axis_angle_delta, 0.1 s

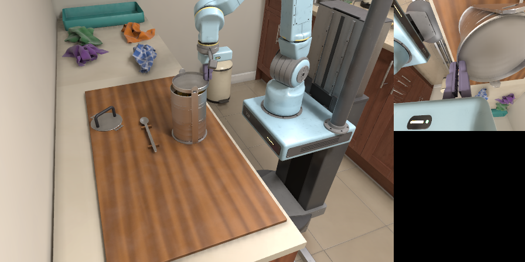R 399 15 1077, 1 0 -100, 100 -1 1, 3. Base. Camera 730 831 1544, -27 -74 -62, -94 34 0

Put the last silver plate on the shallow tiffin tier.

position: 0.7 0.0 -0.5; rotation: -0.08 -0.99 0.11 0.2; gripper: 0.0
base: 0.0 0.0 0.0
